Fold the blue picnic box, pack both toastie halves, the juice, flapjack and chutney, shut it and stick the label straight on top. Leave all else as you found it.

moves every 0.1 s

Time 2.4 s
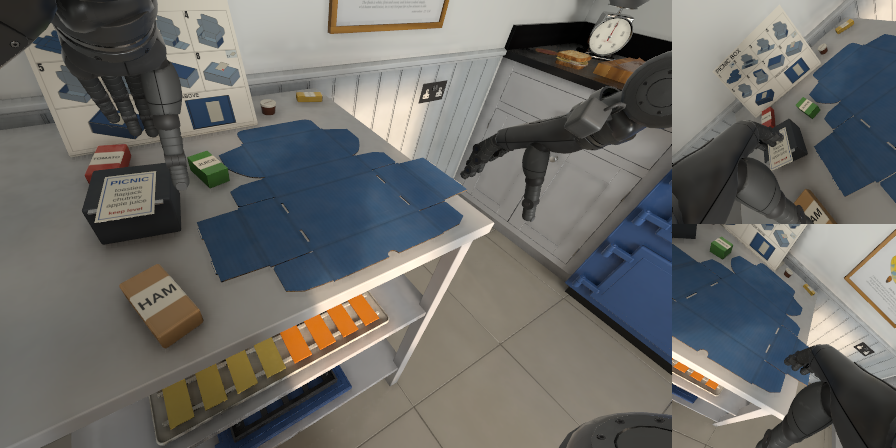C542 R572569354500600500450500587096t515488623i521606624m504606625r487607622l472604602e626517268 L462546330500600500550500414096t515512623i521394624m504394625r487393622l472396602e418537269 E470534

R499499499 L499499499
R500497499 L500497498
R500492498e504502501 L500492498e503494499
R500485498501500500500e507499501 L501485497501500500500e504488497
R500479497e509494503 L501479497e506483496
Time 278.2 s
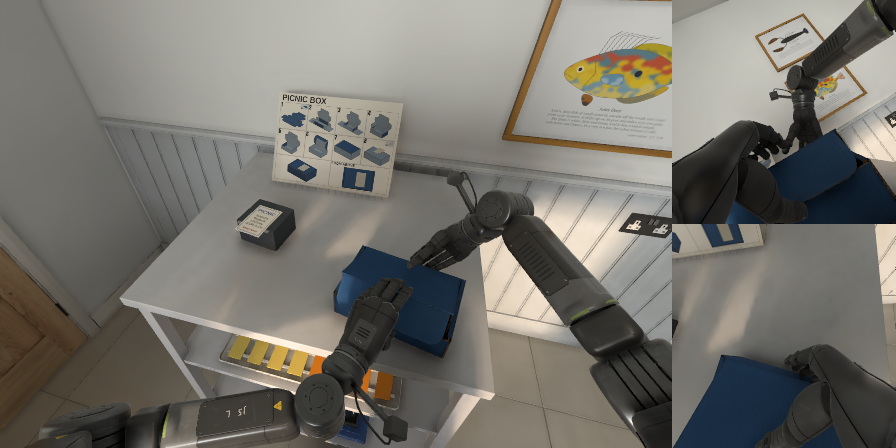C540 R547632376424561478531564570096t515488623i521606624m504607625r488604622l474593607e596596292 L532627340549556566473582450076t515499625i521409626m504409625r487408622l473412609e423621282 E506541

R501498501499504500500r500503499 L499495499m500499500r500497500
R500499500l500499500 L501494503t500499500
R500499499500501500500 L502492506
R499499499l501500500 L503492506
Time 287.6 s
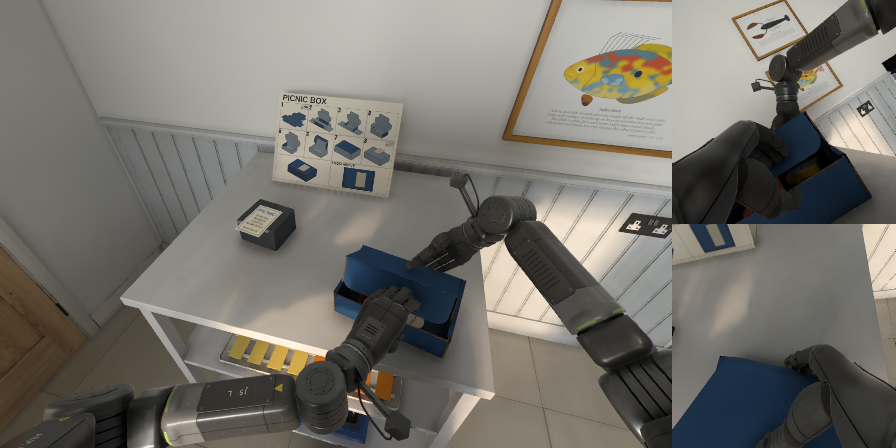C540 R547631374423561483535564569096t515488623i521606624m504607625r488608621l472604602e599598290 L536631337550568554463573442045t515483624i521424625m503423625r488424621l472421609e424618287 E506541

L503503507m500499501
L502502504
hold
Rr500497501 Lm500499501
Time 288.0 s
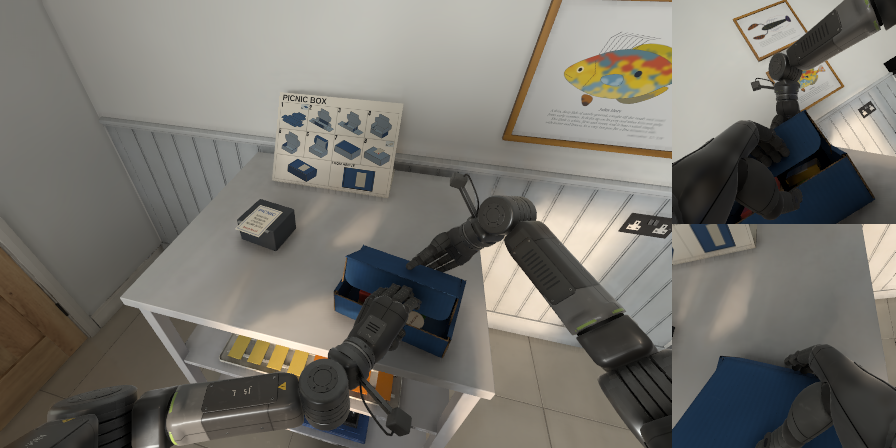C540 R547631374423561483535564569096t515488623i521606624m504607625r488608621l472604602e598598290 L537631339550567554464573443044t515483624i521424625m504424625r488423621l472421609e425618287 E506541

hold
Rl499500500
Lm501498501
Rr499497501
hold
Lr499499501
Rl500501499 L501499500m500498500
hold
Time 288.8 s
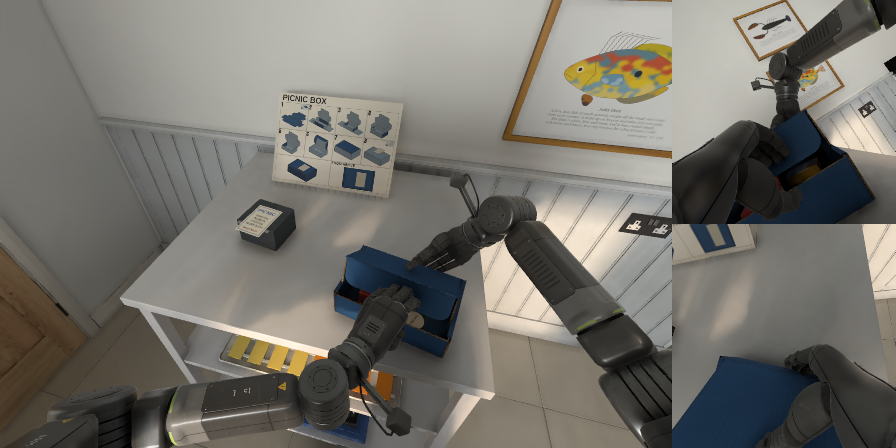C540 R547631374423561483535564569096t515488623i521606624m504607625r487607621l472604602e599598290 L536631339550567554464573443044t515483624i521424625m505424626r487423622l472421609e425618287 E506541

Rr500497501
hold
Rl499502499 Lm499498500
Rr499497501
Lr500498500
Lr501498500
Rl500499500 Lm500499501
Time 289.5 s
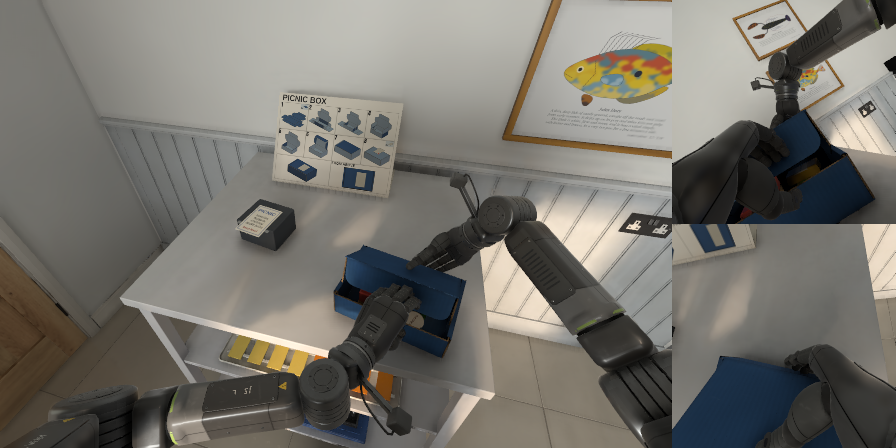C540 R547631374423561483535564569096t515488623i521606624m504607625r488607621l472605602e599598290 L537631339550568554463573442045t515483624i521424625m504423625r487423621l472421609e425618287 E506541

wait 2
Rl500498501
Rr499496501
hold
Rl500501500
hold
R499500498501500499500l500500501 L499502499r499499501
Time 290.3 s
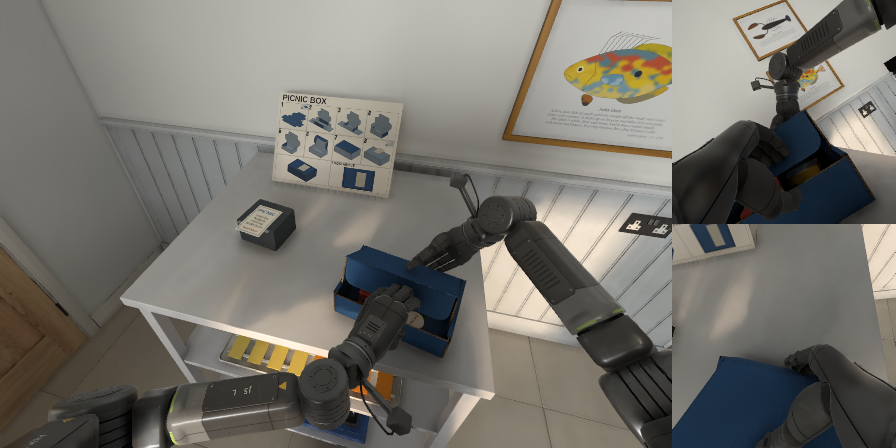C540 R547631374423561483535563569096t515488623i521606624m504607625r487607621l472604602e599598290 L537631339550567554464573443044t515483624i521424625m504423625r488423621l472421609e425618287 E506541

R498501497504500498500l500501500 L499505497m500499500
R498502496506500496500 L498508496
R497502495507500496500r500496501 L498509495
R497502495507500496500r500497501 L498508495500500500500
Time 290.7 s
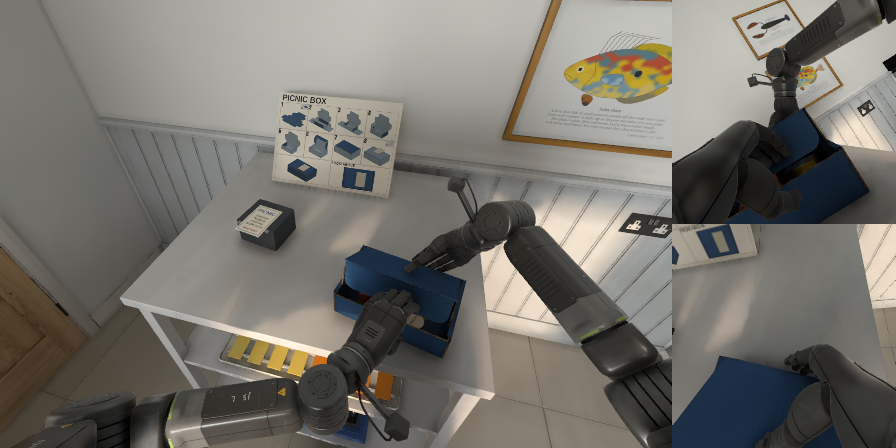C540 R547632374425565488537557573096t516488623i521606624m504607625r487606622l472605602e600600287 L536634338550568554463573442044t515483624i521424625m504423625r487423622l472421609e424619285 E506541

R497502495506500497500 L499507496r500498500
R498503495506500497500 L499507496501500499500
R497503496505500497500r500498501 L499507497
R497503496505500497500t498500500l500499501 L499505497m500500501
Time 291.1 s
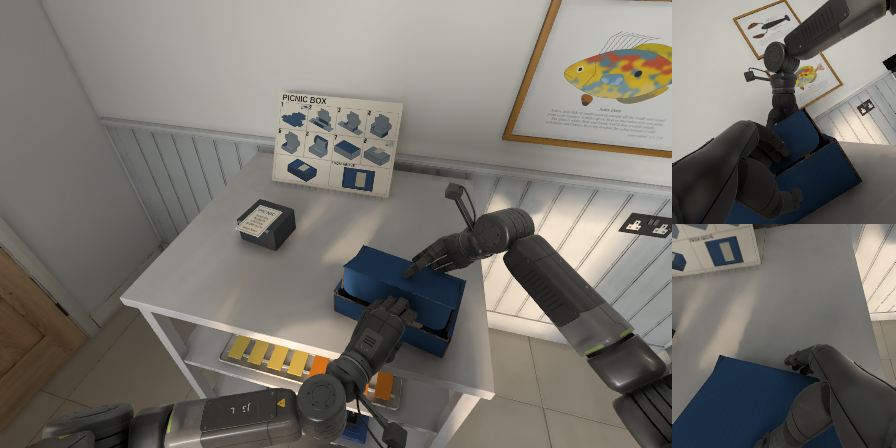C540 R546633373428569492539550577096t517488623i521606624m504607625r487605622l472605602e602601284 L535637337550567555464574443044t515483624i521424625m504423625r487424622l472421609e424621282 E506541

R497503496505500498500 L499503498
R498503496505500498500r500499500l500498501
R497503495504500498500t497500499l500498501 L500500499m500499500
R497503495503500498500t496501499 L500499499
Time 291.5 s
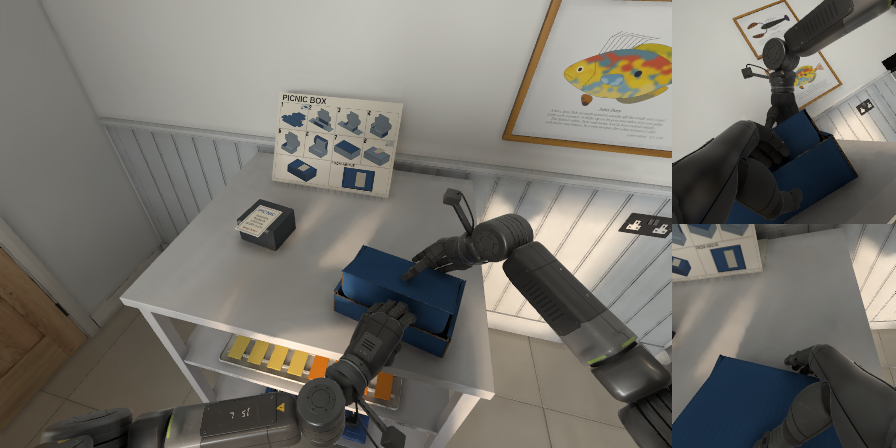C540 R546634372430571497541543581096t517488623i521606624m504607625r487605622l472604602e603603282 L535639336550567555464574443044t515483624i521424625m504425626r487424622l472421609e424622281 E506541

Rr500501500 Lm500498500
R498502497t496503500 Lr501497500
Rl499499501 Lr501496500
Rt495505501r500500499 Lm500497500
Rr500500499l499497502 Lr500496500
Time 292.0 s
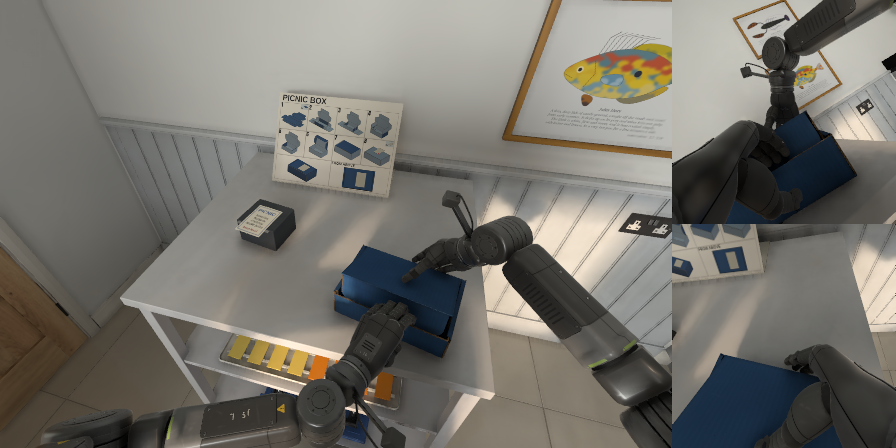C540 R546634372430572498541542581096t517488622i521606624m504607625r487606622l472607601e603603282 L535640336550567555464574443044t515483624i521424625m504424625r488423621l472421609e424622281 E506541

hold
Rt495504501r500501500l499495503
Lr499497501
Rt494504501
Rt494505501l499496502
Rt494504500 Lm500497501
Rt494504500
Rt494504500
Rl499498501 Lr499496500
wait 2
Rt494504501l499497501
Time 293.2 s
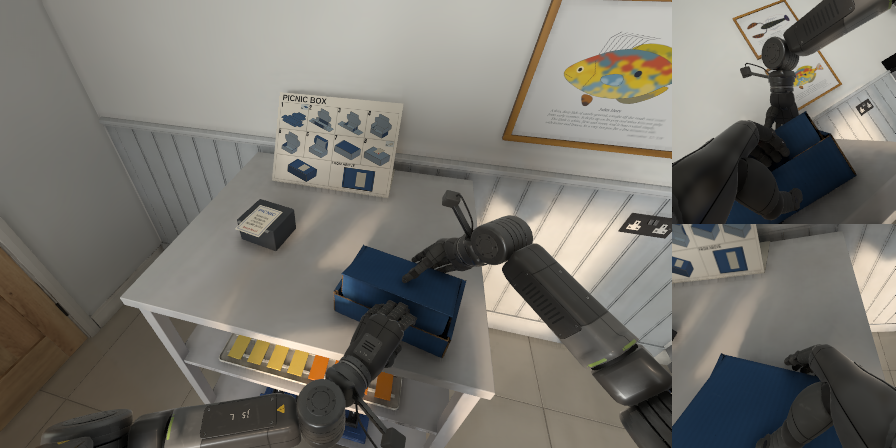C540 R546634372430572498540542581096t515490623i521606624m504607625r487607621l472604602e603603282 L535640336550567555464574443044t515483624i521424625m504424625r487423621l472421609e424622281 E506541

Rl499496502
Lr500497501
Rt494503500
Rl500492504
Rl500494503
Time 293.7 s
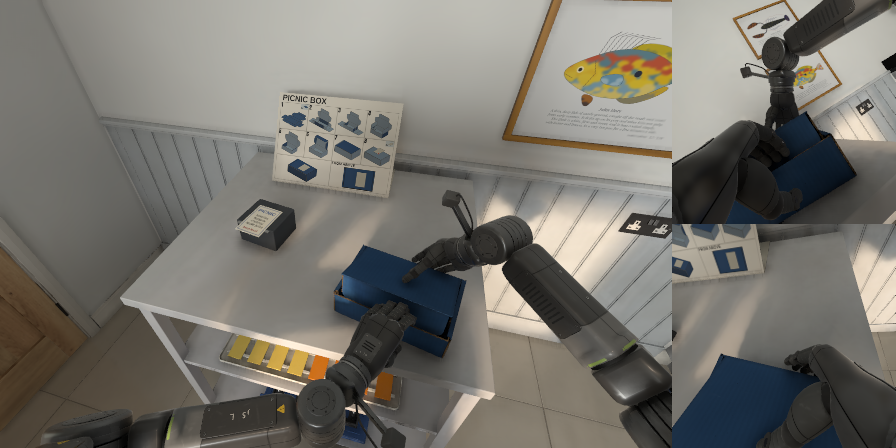C540 R546634372430572498541542581096t515490623i521606624m504607625r487607621l472602603e603603282 L535640336550567555464574443044t515483624i521424625m504423625r487423622l472421609e424622281 E506541

Rt495503500l500493503
R498504496503501498500l500493503 L499497498e498498503
R497507494510501494500 L496497493e496498500
R495510492515501492500t496503500 L494495488m500498500e493499498
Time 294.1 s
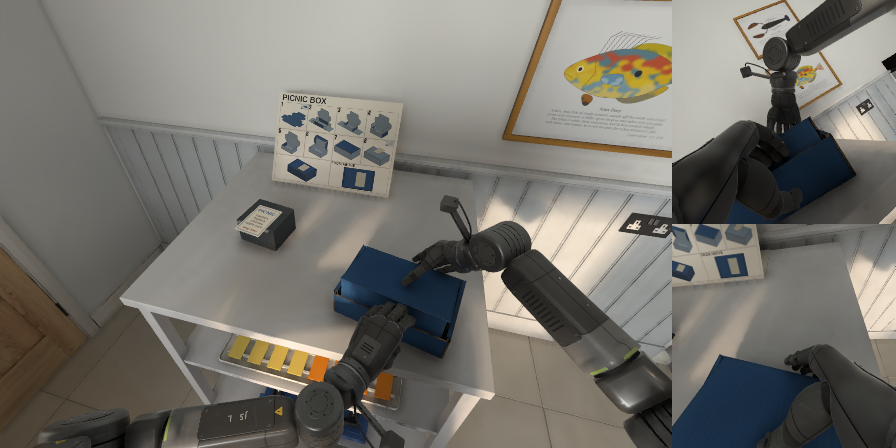C540 R546634372432574502542536583096t514490623i521606624m504607625r487607621l473599604e604604280 L535639335550567555464574443044t515483624i521424625m504423625r487423622l472421609e423622281 E506541

R494512491517501491500l499494503 L493491485
R495510492517501491500 L485489489m500501500r500501500
R496509493514500493500l500497501e503510484 L471487501m500502500r500503499
R497506495510500495500t498501500e503506488 L457487512
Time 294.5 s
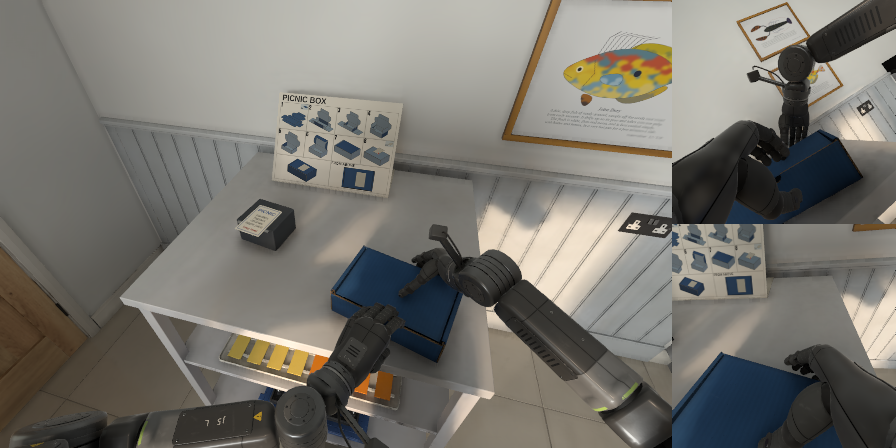C540 R545638370441578519545513588096t513491623i521606624m504607625r487607621l473594607e605608274 L529636332550567555464574443045t515483624i521424625m504423626r487422622l472421609e417620280 E506541

R498503498505500497500t499501500l500499500 L449486519
R498500500 L448487524501500499500e457472497
R499494503l500501500 L451486530502499499500e463473497
R505488502l501501500 L455485535504498499500e470476497
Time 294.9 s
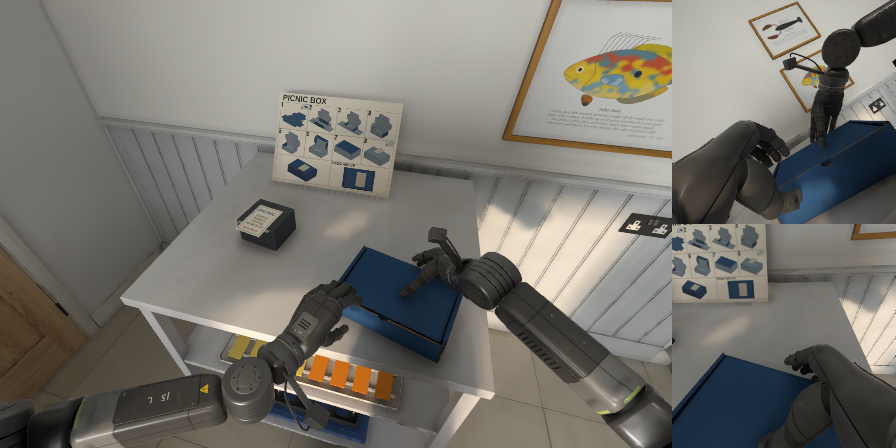C540 R545636370442579521545509589096t513492623i521606624m504607625r487607621l473594607e607608273 L507630342550565556465575444044t515483624i521424625m504423626r487423621l472421609e401609279 E506541

R515483498t500499500l500507498 L457484537504498498500e475479495
R527483489t502497500l499509496 L458484537504498498500e479482494
R537485479t502496500l499508496 L459484537504498498500e483486493
R544486473 L459483537505498498500e487490493
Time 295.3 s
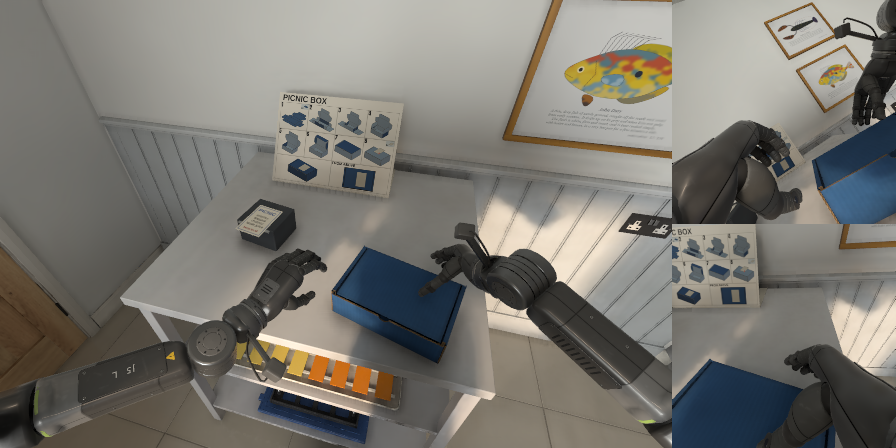C540 R556630366443579522546508589096t514488623i521606624m504607625r487607621l472603603e614604269 L491624357551561561468579448044t515483624i521424625m504423626r487423621l472421609e392602276 E506541

R547486471t501499500 L459484537505498498500e490494492
R548486471 L465487530504498499500
R547487472 L480493516
R539488477 L493497505
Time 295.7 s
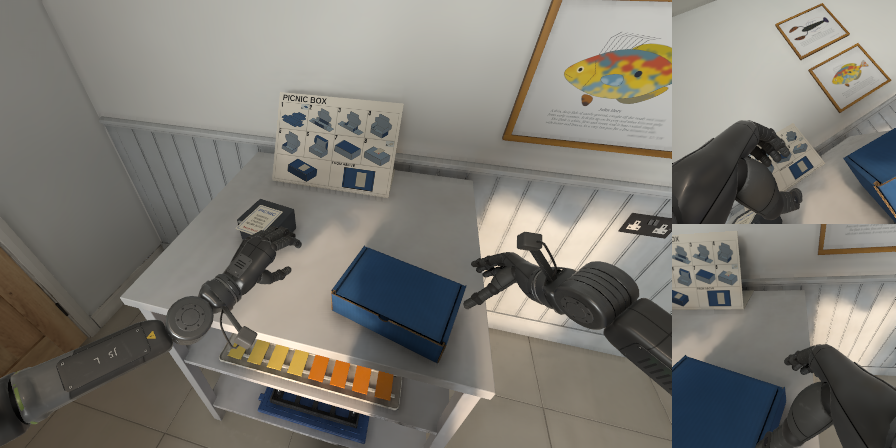C540 R573626356443579522546508589096t515488623i521606624m504607625r487607621l472604602e628595255 L479620367550558565470582451044t515483624i521424625m504423626r487423621l472421609e389600274 E506541

R522493486
hold
hold
hold
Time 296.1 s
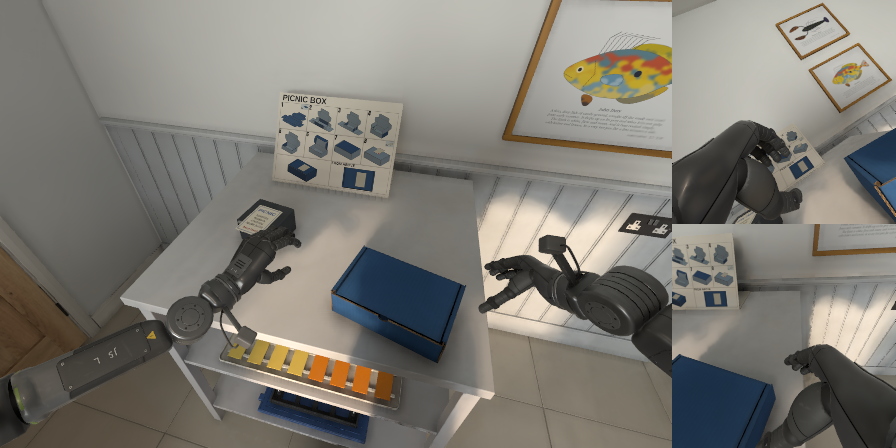C540 R578624353443579522545508589096t515488623i521606624m504607625r487607621l472604602e631591250 L479620368550557565470582451044t515483624i521424625m504423626r487423621l472421609e389600274 E506541

R499499500
hold
L501498499
hold
L501498500
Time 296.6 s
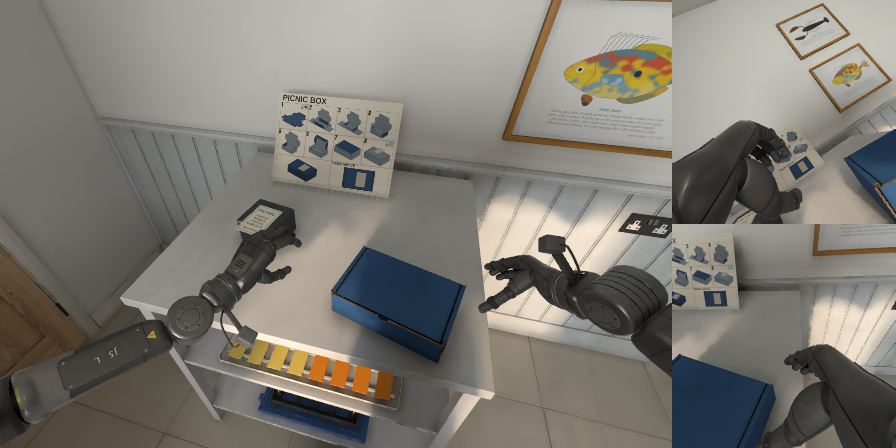C540 R578624353443579522545508589096t515488623i521606624m504607625r487607621l472604602e631591250 L479619368550557565470582451044t515483624i521424625m504423626r487423621l472421609e389600274 E506541

hold
hold
hold
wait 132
B499502496
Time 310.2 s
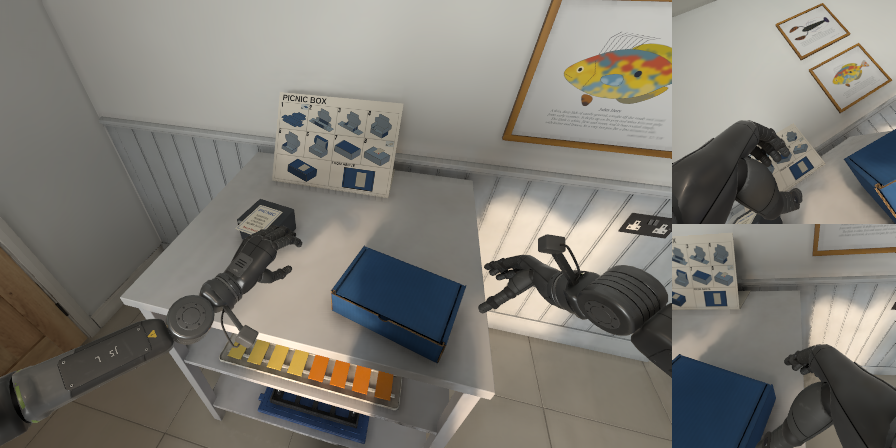C540 R578624353443579522545508589096t515488623i521606624m504607625r487607621l472604602e631591250 L479619368550557565470582451044t515483624i521424625m504423626r487423621l472421609e389600274 E506541

B497511484
B493524466
B490535449
B489540441
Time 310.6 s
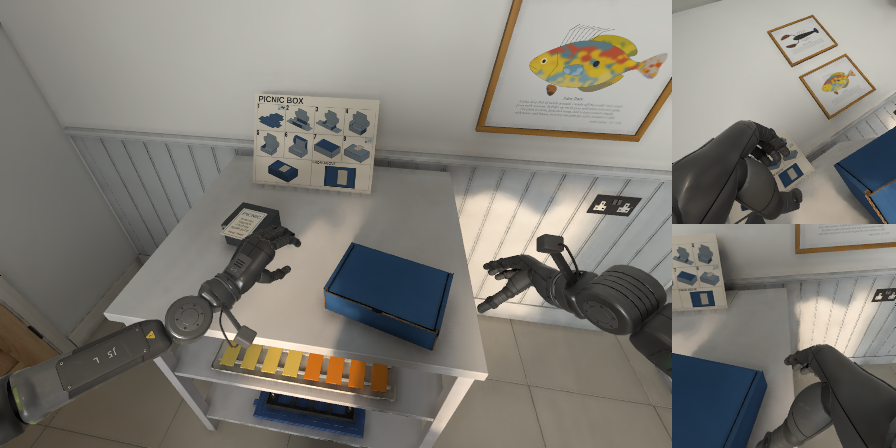C540 R577625353443579522545508589096t515488623i521606624m504607625r487607621l472604602e629591250 L478619367550558565470582450044t515483624i521424625m504423626r487423621l472421609e387600273 E506541

B489542440
B490537446
B492528458
B495515476
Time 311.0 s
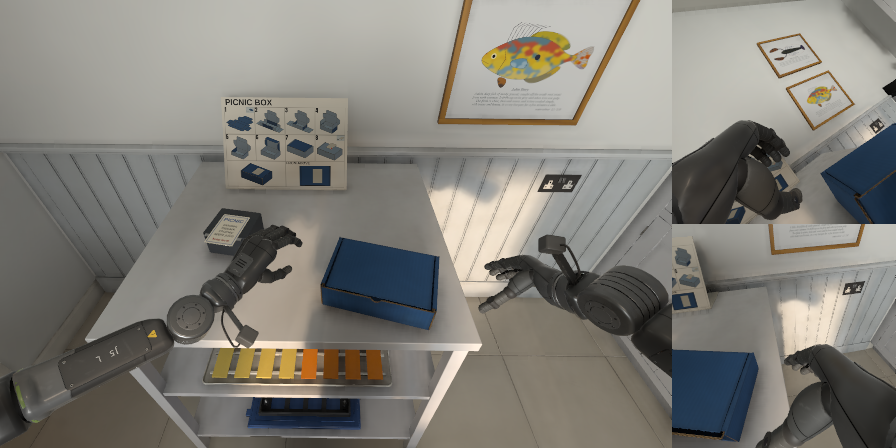C540 R579624353443579522545507589096t515488623i521606624m504607625r487607621l472604602e634591252 L480619368550557565471582451044t515483624i521424625m504423626r487423621l472421609e392600274 E506541

L506500501
hold
hold
hold
